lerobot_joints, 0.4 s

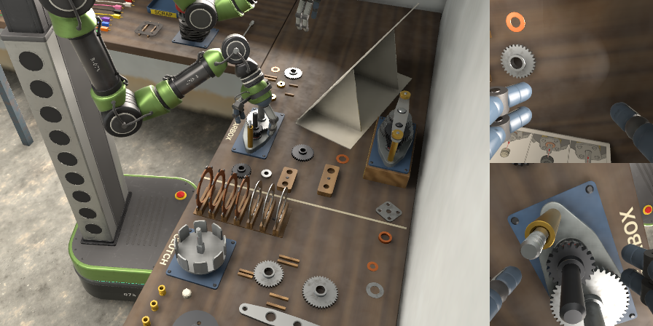R joints -24 1 116 -31 -93 -134, 473 -106 889, -3 0 -100, -86 51 3, 86, tips 0 -52 146, 12 50 147, -12 51 147. L joints 4 26 97 -35 -99 -132, 619 316 978, 0 0 -100, 42 91 0, 67, tips 0 43 145, 12 -42 147, -12 -42 147. Torso joints 624. Base. Camera 548 -1189 1863, -7 69 -72, 100 9 -1
{"right_j1.pos": -24.0, "right_j2.pos": 1.4, "right_j3.pos": 115.9, "right_j4.pos": -31.0, "right_j5.pos": -92.5, "right_j6.pos": -134.1, "right_grip.pos": 68, "right_thumb_x.pos": 0.0, "right_thumb_y.pos": -52.3, "right_thumb_z.pos": 145.5, "right_index_x.pos": 11.5, "right_index_y.pos": 50.4, "right_index_z.pos": 146.9, "right_middle_x.pos": -11.5, "right_middle_y.pos": 50.6, "right_middle_z.pos": 146.9, "left_j1.pos": 3.6, "left_j2.pos": 26.3, "left_j3.pos": 97.0, "left_j4.pos": -34.8, "left_j5.pos": -99.3, "left_j6.pos": -131.5, "left_grip.pos": 53, "left_thumb_x.pos": 0.0, "left_thumb_y.pos": 42.6, "left_thumb_z.pos": 145.3, "left_index_x.pos": 11.5, "left_index_y.pos": -41.7, "left_index_z.pos": 146.5, "left_middle_x.pos": -11.5, "left_middle_y.pos": -41.7, "left_middle_z.pos": 146.5, "t1.pos": 624.0, "forward.pos": 0.0, "left.pos": 0.0, "turn_left.pos": 0.0}

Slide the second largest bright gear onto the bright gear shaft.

{"right_j1.pos": -24.1, "right_j2.pos": 4.5, "right_j3.pos": 120.6, "right_j4.pos": -31.4, "right_j5.pos": -99.2, "right_j6.pos": -138.2, "right_grip.pos": 70, "right_thumb_x.pos": 0.0, "right_thumb_y.pos": -53.2, "right_thumb_z.pos": 145.7, "right_index_x.pos": 11.5, "right_index_y.pos": 51.7, "right_index_z.pos": 146.9, "right_middle_x.pos": -11.5, "right_middle_y.pos": 52.8, "right_middle_z.pos": 146.6, "left_j1.pos": 3.6, "left_j2.pos": 26.3, "left_j3.pos": 97.0, "left_j4.pos": -34.8, "left_j5.pos": -99.3, "left_j6.pos": -131.5, "left_grip.pos": 53, "left_thumb_x.pos": 0.0, "left_thumb_y.pos": 43.2, "left_thumb_z.pos": 145.3, "left_index_x.pos": 11.5, "left_index_y.pos": -41.6, "left_index_z.pos": 146.5, "left_middle_x.pos": -11.5, "left_middle_y.pos": -41.6, "left_middle_z.pos": 146.5, "t1.pos": 624.0, "forward.pos": 0.1, "left.pos": 0.0, "turn_left.pos": 0.0}
